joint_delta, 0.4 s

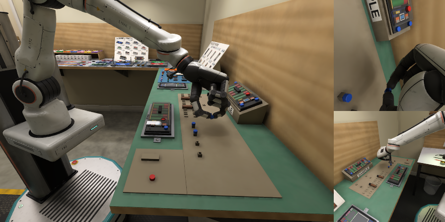R joints -20 17 101 -70 32 17, 734 121 887, 31 -56 -77, 87 49 0, 0, tips 25 50 154, 26 80 156, 9 64 89, -14 61 80, -31 60 72. Torso joints 347. Base. Camera 749 -343 1143, -32 83 -46, 93 37 1

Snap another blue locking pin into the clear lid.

R451613378327743558499t501506498i501495498m500500500r500500500l501500500 B500500500
